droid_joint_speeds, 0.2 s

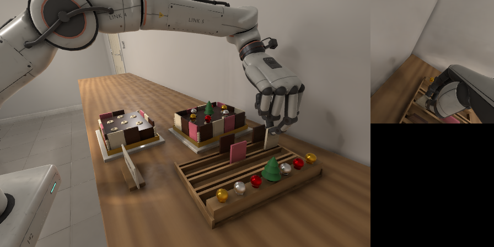R joints -6 51 46 -69 102 64, 802 -54 898, 0 0 -100, 8 -100 0, 2, tips 21 55 176, 34 78 178, 9 78 178, -14 57 90, -30 56 81. Torso joints 395. Camera 438 -406 1121, 27 87 -41, 94 -33 -6

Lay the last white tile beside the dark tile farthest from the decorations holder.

[-0.02, -0.03, -0.43, -0.23, 0.51, -0.52, 1.00, 0.000, 0.000, 0.000, -0.001, -0.006, -0.003, 0.000, 0.000, 0.000, 0.000, 0.002, -0.012, 0.001, 0.001, -0.007, 0.000]
